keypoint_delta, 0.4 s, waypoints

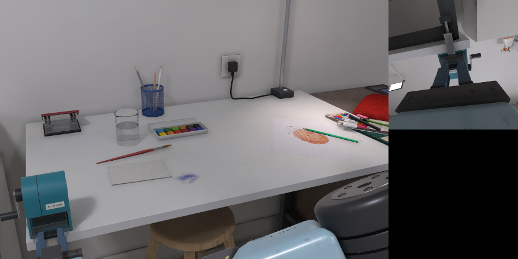R -263 472 598, -37 -1 93, -93 0 -37, 23. Camera 495, 0 38 92, 100 0 0

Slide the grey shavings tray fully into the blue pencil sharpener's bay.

R497500510491500496509500504
